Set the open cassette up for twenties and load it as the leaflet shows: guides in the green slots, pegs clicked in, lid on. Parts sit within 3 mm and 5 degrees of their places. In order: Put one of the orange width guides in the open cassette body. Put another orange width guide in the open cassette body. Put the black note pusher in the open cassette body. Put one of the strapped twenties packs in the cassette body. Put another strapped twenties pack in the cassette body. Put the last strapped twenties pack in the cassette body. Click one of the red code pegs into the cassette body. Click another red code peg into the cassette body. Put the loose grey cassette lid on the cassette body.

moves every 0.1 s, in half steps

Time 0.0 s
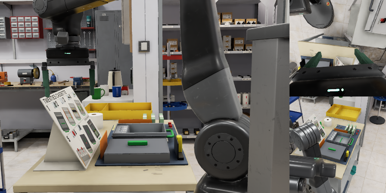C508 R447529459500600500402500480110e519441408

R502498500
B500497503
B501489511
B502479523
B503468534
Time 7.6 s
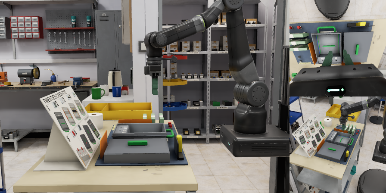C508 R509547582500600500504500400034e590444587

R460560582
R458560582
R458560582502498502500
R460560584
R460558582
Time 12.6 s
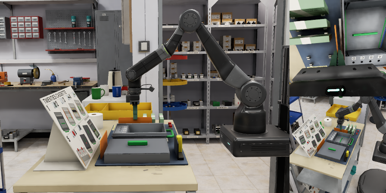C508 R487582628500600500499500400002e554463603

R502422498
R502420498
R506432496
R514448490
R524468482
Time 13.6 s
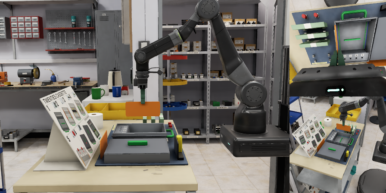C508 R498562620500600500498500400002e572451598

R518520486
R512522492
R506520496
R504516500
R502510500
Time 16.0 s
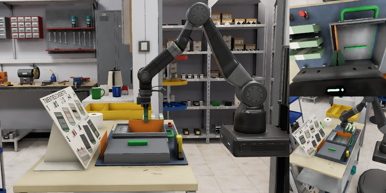C508 R501584618500600500498500400002e561458598

hold
hold
R502500500500500500532
hold
hold
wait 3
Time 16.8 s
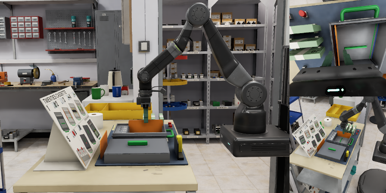C508 R501585618500600500498500400034e561458598

hold
hold
hold
hold
R502496500
R502492500
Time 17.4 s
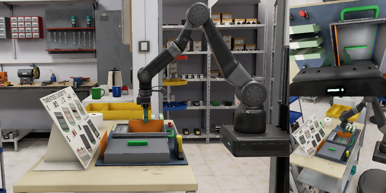C508 R501584618500600500498500400034e561458598

R500482498
R498474494500504502500
R490470480500516502500
R478470464500528500500
R464474444500542500500
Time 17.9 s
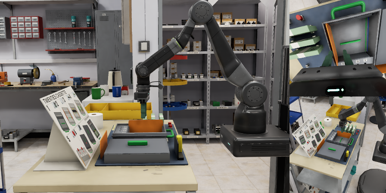C508 R497577612500600500483500402034e564456596

R454482430500552500500
R448492420500556500500
R446498416498558500500
R444498416498558500500
R444498416500556500500
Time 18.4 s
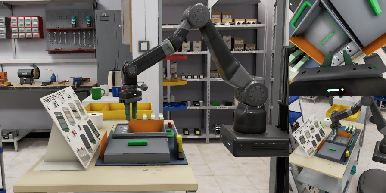C508 R482576590500600500434500425034e557461586

R444500416500556502500
R444498416500558502500
R446498418498558500500
R446498418498558502500
R450500424500554502500
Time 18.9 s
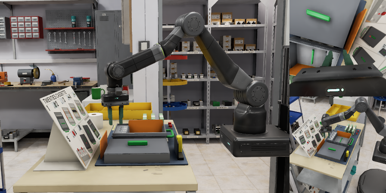C508 R466576567500600501405500470034e548471574

R456498434500548500500
R466498452498540500500
R478498466498528502500
R488498482500516502500
R496498492
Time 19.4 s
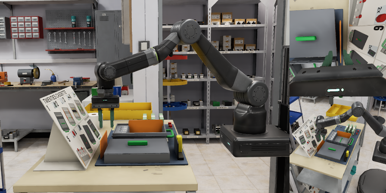C508 R459576556500600501400500497034e543479568

R500498500500502500500
R502498502
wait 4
R502498504
hold
hold
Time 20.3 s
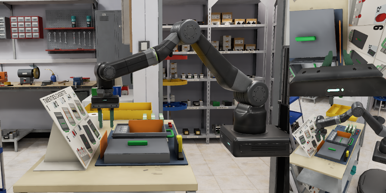C508 R459576556500600501400500498034e543479568

hold
R500498498
R498500496498502502500
R492506492498506502500
R490512488500508500500
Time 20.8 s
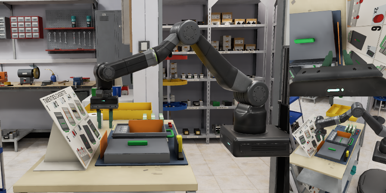C508 R457577555500600500400500501034e542480567

R492524490
R496532494500502500500
R498534498
R500532500
R502524502
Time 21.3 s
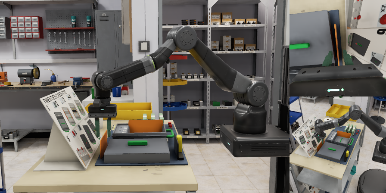C508 R456586553500600500400500502034e539485565

R504518502
R502510502
R502504502
hold
hold
hold
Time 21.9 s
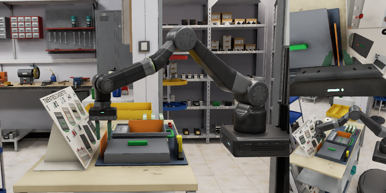C508 R456588554500600500400500502034e538486565

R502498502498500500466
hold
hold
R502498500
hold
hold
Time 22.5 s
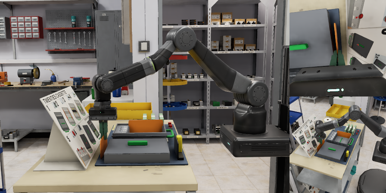C508 R456588554500600499400500502002e538486565

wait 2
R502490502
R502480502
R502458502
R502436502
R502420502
